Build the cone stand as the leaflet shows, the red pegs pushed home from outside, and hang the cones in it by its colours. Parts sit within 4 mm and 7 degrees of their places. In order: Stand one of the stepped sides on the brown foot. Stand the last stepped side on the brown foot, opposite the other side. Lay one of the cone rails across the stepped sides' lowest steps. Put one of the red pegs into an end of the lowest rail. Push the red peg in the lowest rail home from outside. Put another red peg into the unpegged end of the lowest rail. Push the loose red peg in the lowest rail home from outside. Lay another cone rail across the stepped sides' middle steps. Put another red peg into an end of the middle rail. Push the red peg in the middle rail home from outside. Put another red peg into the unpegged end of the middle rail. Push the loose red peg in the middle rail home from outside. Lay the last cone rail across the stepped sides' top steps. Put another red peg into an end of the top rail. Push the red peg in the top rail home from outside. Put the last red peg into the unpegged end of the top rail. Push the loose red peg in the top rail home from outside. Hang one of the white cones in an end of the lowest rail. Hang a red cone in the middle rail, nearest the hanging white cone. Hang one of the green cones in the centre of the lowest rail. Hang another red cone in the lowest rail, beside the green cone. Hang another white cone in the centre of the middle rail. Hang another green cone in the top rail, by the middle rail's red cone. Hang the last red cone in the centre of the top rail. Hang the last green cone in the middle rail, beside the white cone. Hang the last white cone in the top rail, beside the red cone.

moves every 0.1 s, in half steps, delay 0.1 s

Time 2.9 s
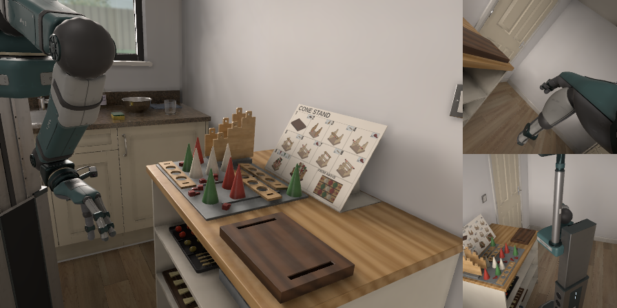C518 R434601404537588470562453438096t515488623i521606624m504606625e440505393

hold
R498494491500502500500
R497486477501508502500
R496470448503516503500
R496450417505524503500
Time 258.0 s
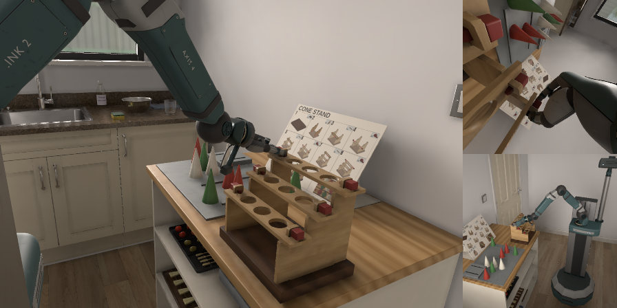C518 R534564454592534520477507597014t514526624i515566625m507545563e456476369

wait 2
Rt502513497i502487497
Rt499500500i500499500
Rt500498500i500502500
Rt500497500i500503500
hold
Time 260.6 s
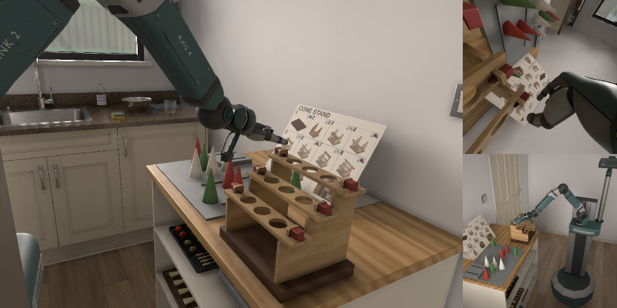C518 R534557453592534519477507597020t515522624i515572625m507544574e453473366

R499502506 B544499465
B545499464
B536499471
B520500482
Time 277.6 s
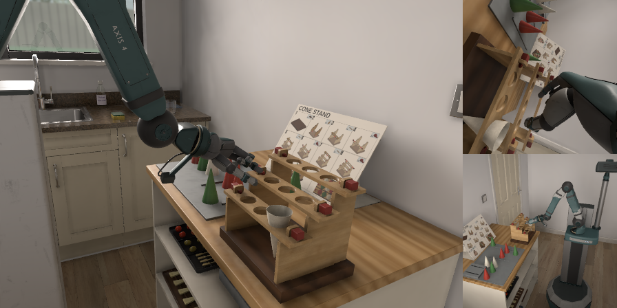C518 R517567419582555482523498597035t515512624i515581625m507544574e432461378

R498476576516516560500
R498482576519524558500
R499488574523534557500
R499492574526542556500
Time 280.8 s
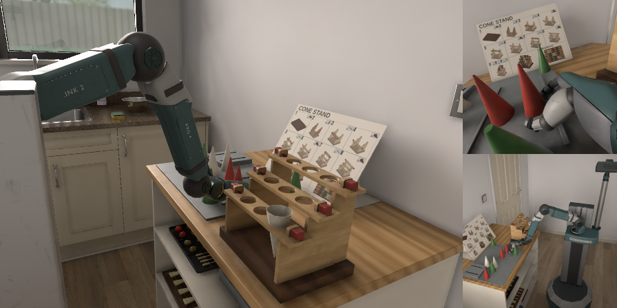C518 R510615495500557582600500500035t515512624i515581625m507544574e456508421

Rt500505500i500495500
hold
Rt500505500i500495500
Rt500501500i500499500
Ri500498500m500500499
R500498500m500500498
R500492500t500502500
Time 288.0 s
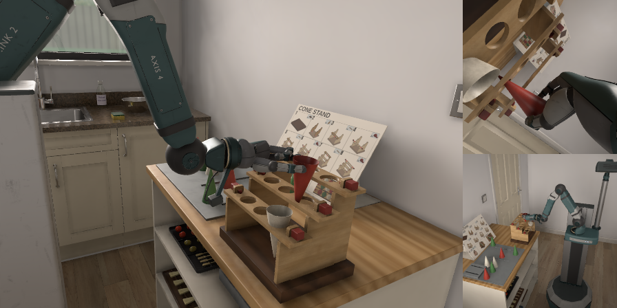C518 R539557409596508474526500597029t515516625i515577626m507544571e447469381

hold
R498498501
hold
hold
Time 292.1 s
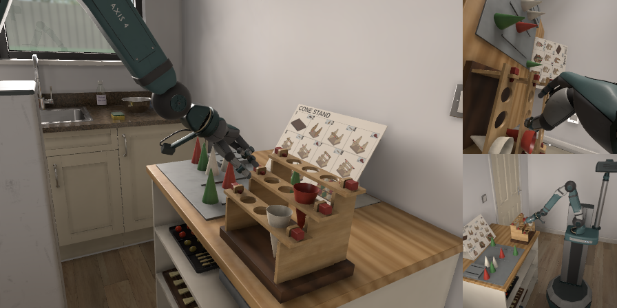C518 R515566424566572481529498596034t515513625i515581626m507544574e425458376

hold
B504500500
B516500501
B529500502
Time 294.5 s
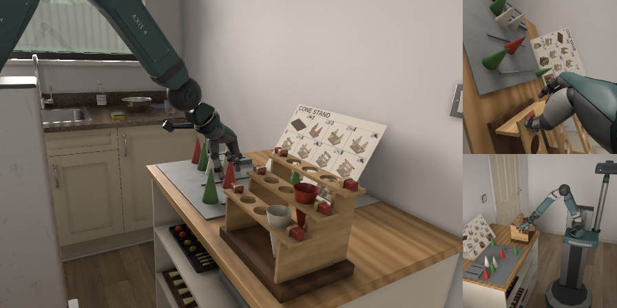C518 R503578447520597486562499579035t515513625i515581626m507544574e427463396

R482544539543564533500
R481546537547564528500
R479550534550560522500
R475552535553556517500
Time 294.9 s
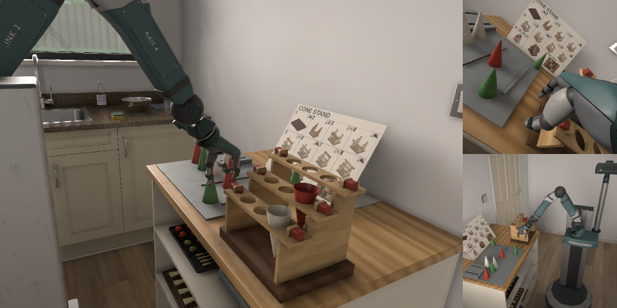C518 R498588457494599514590499543035t515513625i515581626m507544574e433467401

R475552535557548512500
R475552537558540508500
R475552537556532505500
R475552535555524501500
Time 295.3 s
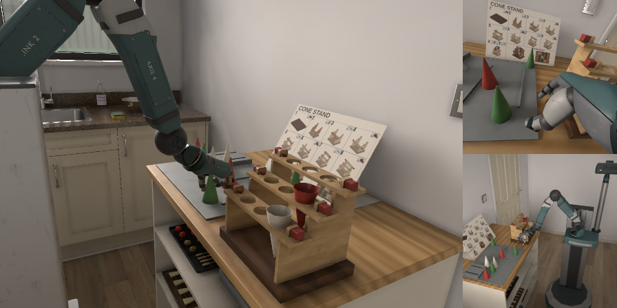C518 R493598465497585553600499508035t515513625i515581626m507544574e439475410

R478548532551518500500
R484534523537512499500
R488520516525506498500
R494510507
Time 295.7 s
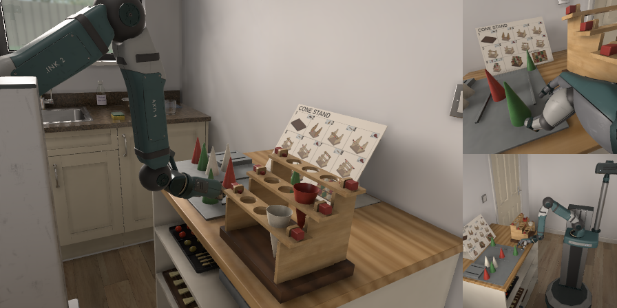C518 R489607472504564577600500494035t515513625i515581626m507544574e447490422

hold
hold
R500498500500500500500
R499500504
R499508514500498500500
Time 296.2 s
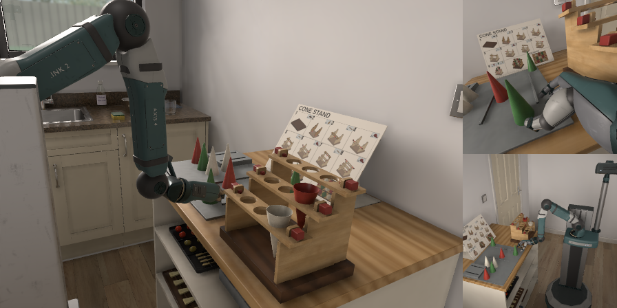C518 R488608474506557582600500493035t515513625i515581626m507544574e448493423

R500518527500496500500
R500522533500494500500
R502524535
R501522531500496500500
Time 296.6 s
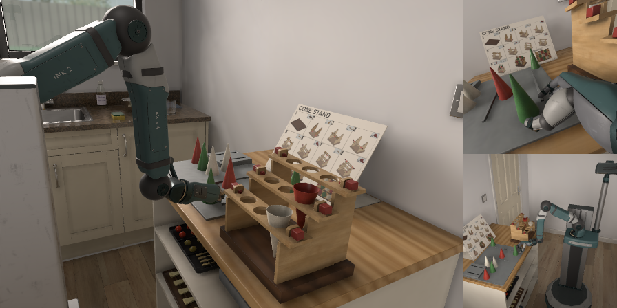C518 R488611478504557582600500495035t515513625i515581626m507544574e448496426

R500518527500496500500
R500510516
hold
hold
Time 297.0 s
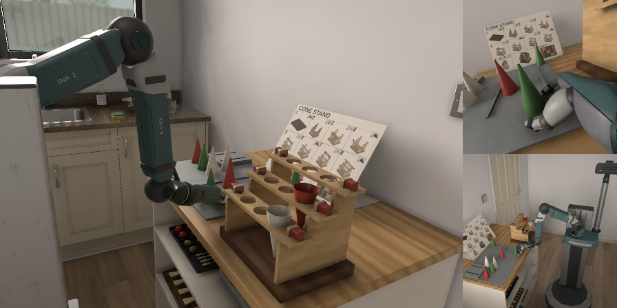C518 R488615484502557582600500498035t515513625i515581626m507544574e448501429

Rt500505500i500495500
hold
R500500500i500494500
Rt500501499i500498499
Ri501497499m500500499
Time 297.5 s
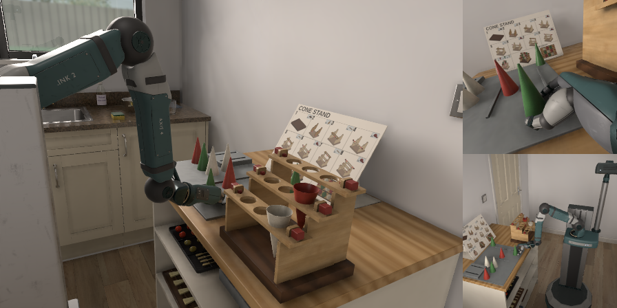C518 R488615484502557582600500498030t515515625i515578626m507544574e448501429

R500498500t500502500m500500498
R500492500i500498500
R500478500m500500498
R500462500
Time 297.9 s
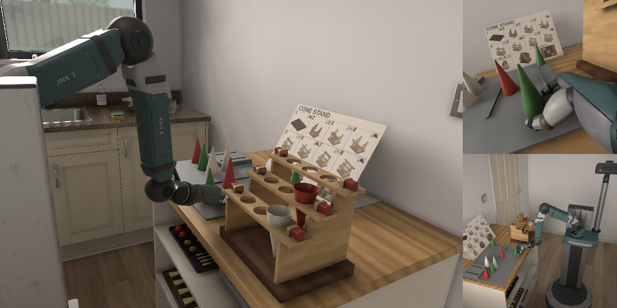C518 R488614484502557582600500498030t515515625i515576625m507544573e448500429

R500434500
R500412500
R500398500
R498400500
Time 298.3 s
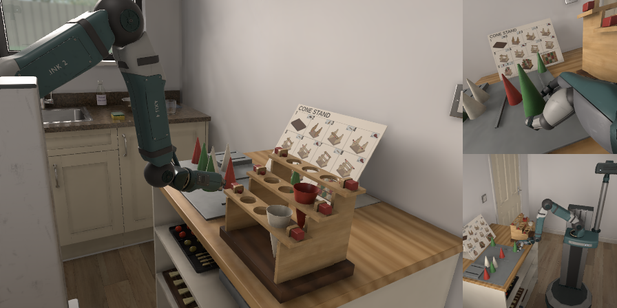C518 R489602484502557582600500498030t515515625i515577625m507544571e443489424

R498422500
R500448502
R500474502
R500490502
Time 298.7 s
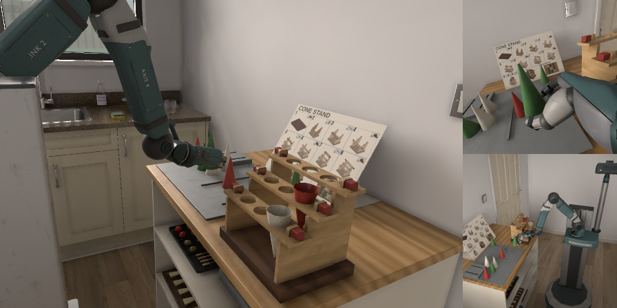C518 R489585484502557582600500498030t515515625i515577625m507544571e435476416

hold
hold
hold
hold
R504496493492498500500
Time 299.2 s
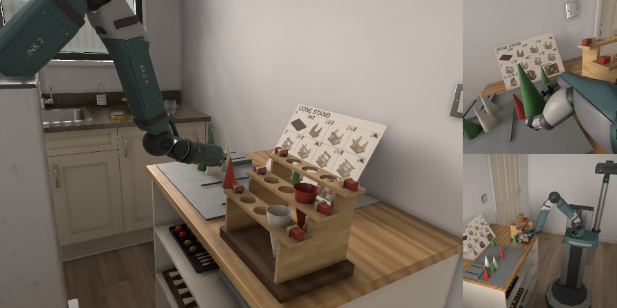C518 R488584484502557582600500498030t515515625i515577625m507544571e435475415

R510490486482496500500
R521480474467492500500
R528474461455488499500
R534468455445480497500
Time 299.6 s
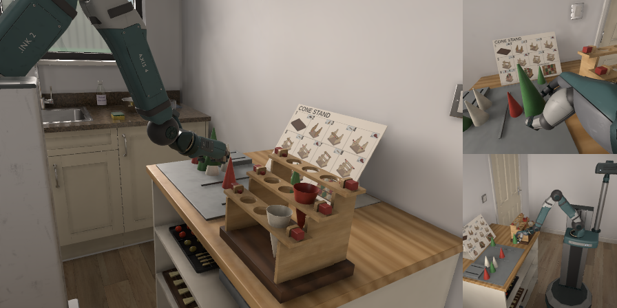C518 R491582480499570571600500502030t515515625i515577625m507544571e433471411

R535468451440470494500
R537466451439462489500
R537468451441454488500
R535472451443446482500
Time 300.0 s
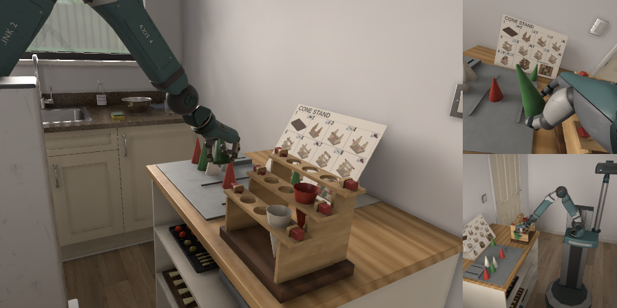C518 R498576469492593535597499525030t515515625i515577625m507544571e428465402

R532474452446438475500
R528474453450434469500
R526474451453434464500
R525476448458436459500
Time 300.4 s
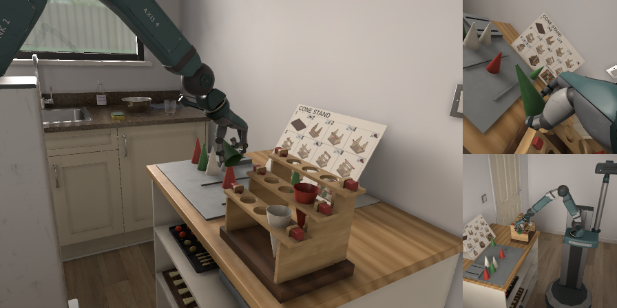C518 R505570457505600496576499565030t515515625i515577625m507544571e427463398

R523478446462440454500
R524478444467448451500
R524480442471456448500
R525482440474466444500
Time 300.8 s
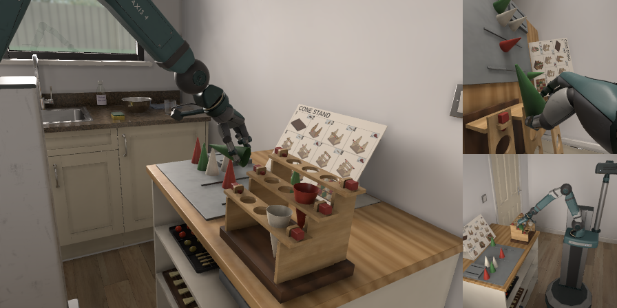C518 R512565446543588480543499590030t515515625i515577625m507544571e423461392

R527482441479474443500
R527484439481482442500
R529484439481488442500
R529484439483494442500
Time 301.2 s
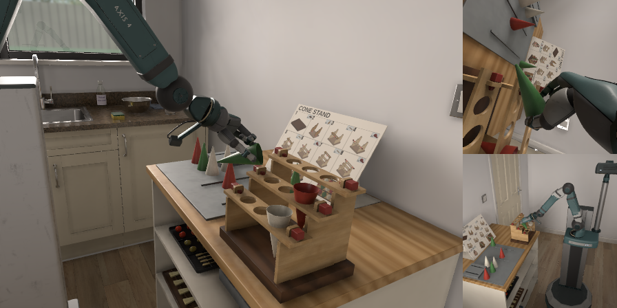C518 R518560433578559480526499597030t515515625i515577625m507544571e421459388

R531484440484498440500
R533486440484502440500
R533486442486506441500
R535486443485510443500
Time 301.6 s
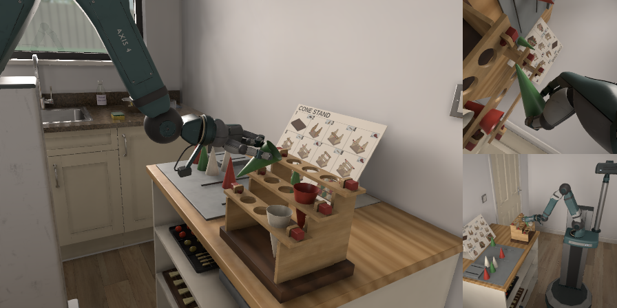C518 R525555421595519476525500597030t515515625i515577625m507544571e429462389

R534490446484512447500
R527506457486512457500
R519526472491508469500
R508548485496504483500
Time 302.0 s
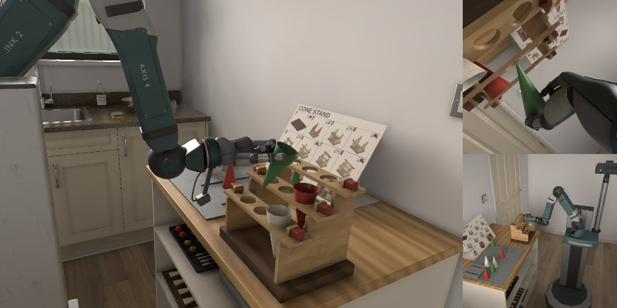C518 R531553411594484469532501595030t515515625i515577625m507544571e445471391

R497564497
R487566503
R480558505500498500500
R480546507500498500500
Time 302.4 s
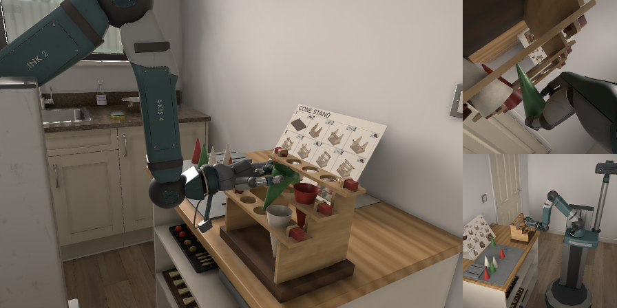C518 R530566411593479469532500595030t515515625i515577625m507544571e457484395

R482536506500498500500
R491520504
hold
R496496501501500502500
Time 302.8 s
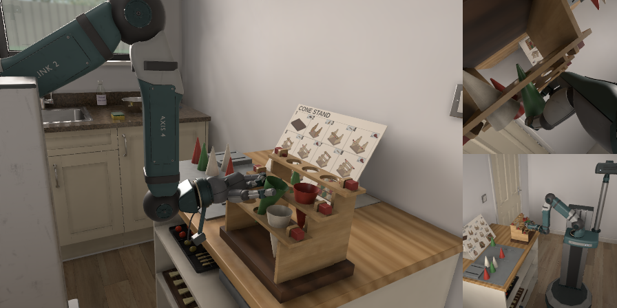C518 R527572412593479470531500595030t515515625i515577625m507544571e461490398

R491492502502498507500
R487490503502498509500
R487490503502498509500
R486490505502498507500
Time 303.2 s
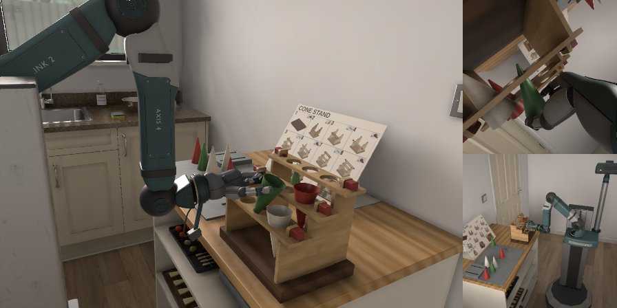C518 R525571412594484471530500595030t515515625i515577625m507544571e459487397

R486490505502498507500
R486490505502498509500
R487490503503498511500
R487492503505498512500
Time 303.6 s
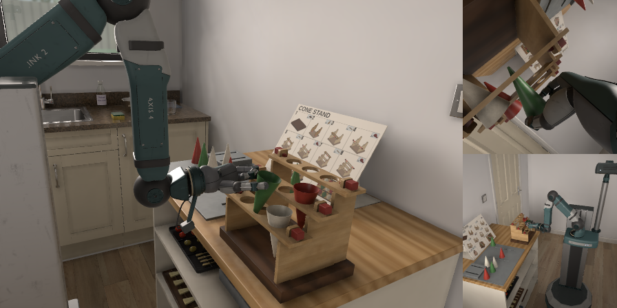C518 R522569413595490472528500596030t515515625i515577625m507544571e455483397

R489492503505498514500
R489494503504498515500
R489494503504498515500
R489494503504498515500
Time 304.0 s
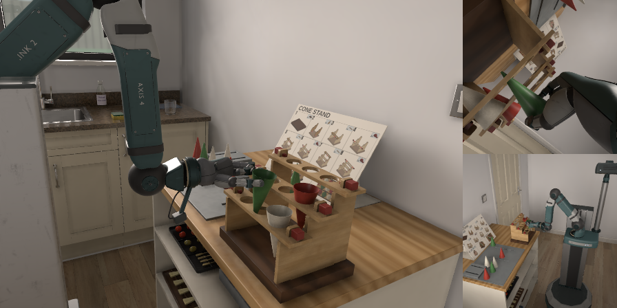C518 R520568414596501473527500596030t515515625i515577625m507544571e450477395

R489494503504500515500
R489494502503500515500
R489496502503500513500
hold
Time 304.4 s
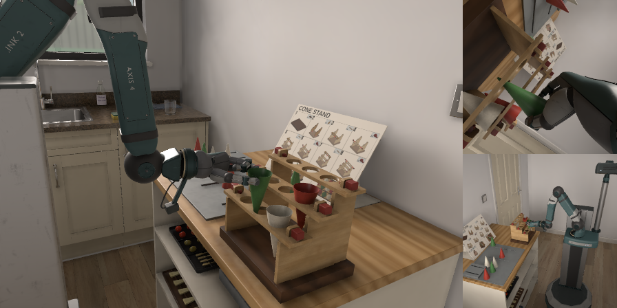C518 R517567414596512474526500596030t515515625i515576625m507544571e443471393

hold
hold
R500498500
R500500500
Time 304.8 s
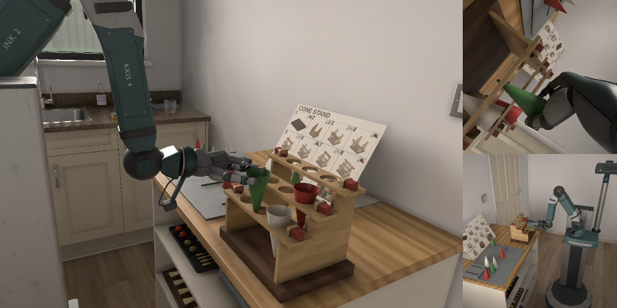C518 R517567415596514474526500596030t515515625i515576625m507544571e441470393

R504510501
R508524500
R513544497499502496500
R515556497499502494500
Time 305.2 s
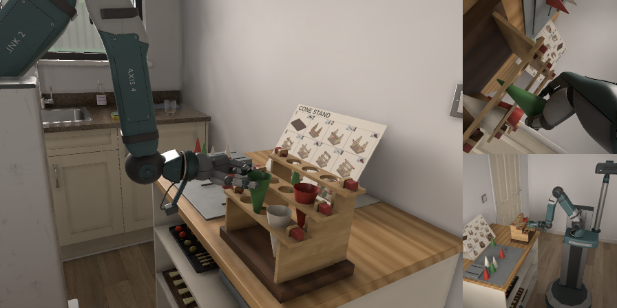C518 R518570415596513474527500596030t515515625i515576625m507544571e444472394

R515554497
R509542498
R502528499500500498500
R500520500
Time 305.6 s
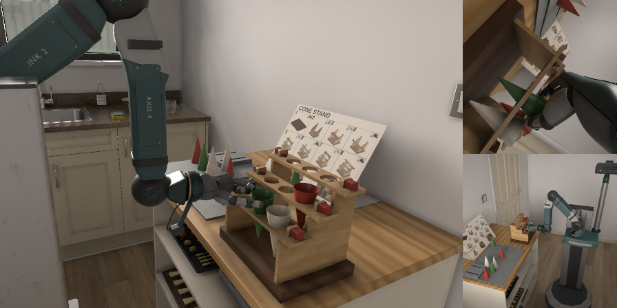C518 R521581414596511473528499596030t515515625i515576625m507544571e455482397

Rt500501500i500499500
R500504500t500499500i500501500
Rt500497500i500504500
hold
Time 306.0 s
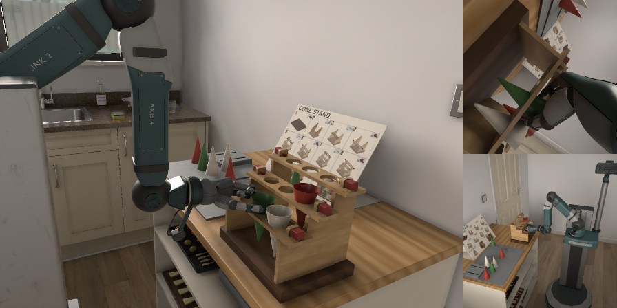C518 R521583414596510473528499596031t515514625i515577625m507544571e457485398

hold
R498498500t500500499m500500501
R491494502m500500502
R480488505500498500500t500501500
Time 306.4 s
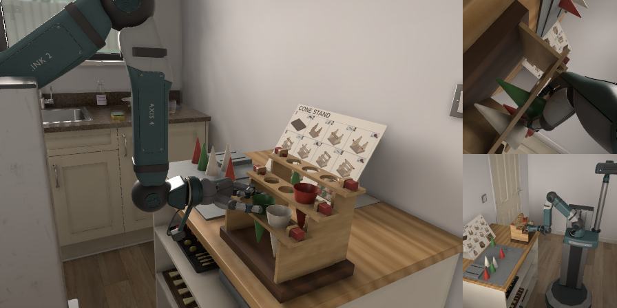C518 R520582414596510473527499596034t515513624i515580625m507544572e457485398

R467478508500496500500m500500502
R460472511500494500500
R465476510500494500500
R476484506
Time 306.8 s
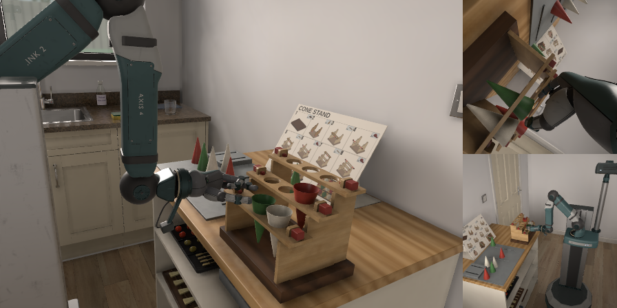C518 R514578416597510476524499597033t515513625i515580625m507543574e453481398

R487492503
hold
hold
hold
R496498509502498509500t500499500i500501500
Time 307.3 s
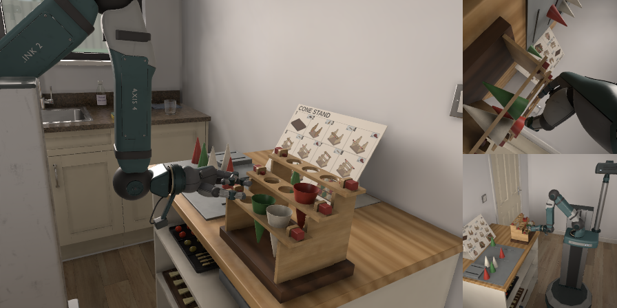C518 R511576417597510477523499597033t515514625i515580625m507543574e450478399

R491496518504496517500
R482494533508496533500
R477494546511496548500
R472492557513498559500
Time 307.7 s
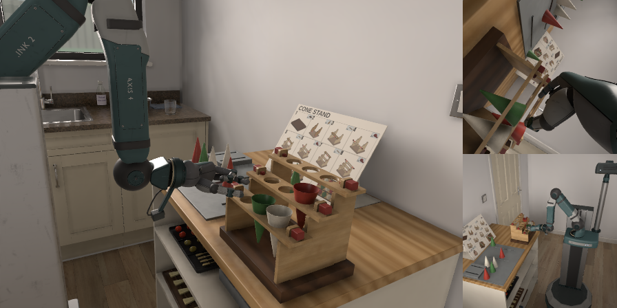C518 R509576420595523480521499598034t515513625i515581625m507543574e444473397

R471492561514502563500
R472494563514508563500
R472496565515514563500
R474498566517520564500
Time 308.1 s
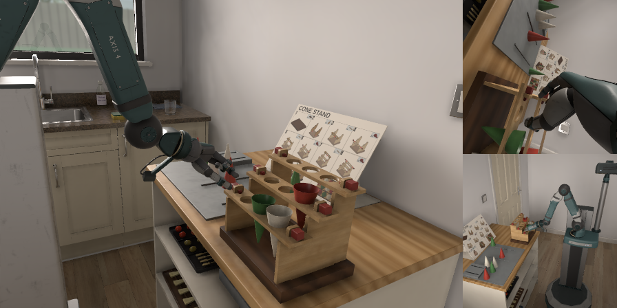C518 R503576432576563483523498597034t515513625i515581625m507543574e426462393

R478502567520530562500
R484508568525540559500
R489514571528548556500
R496522575533556551500
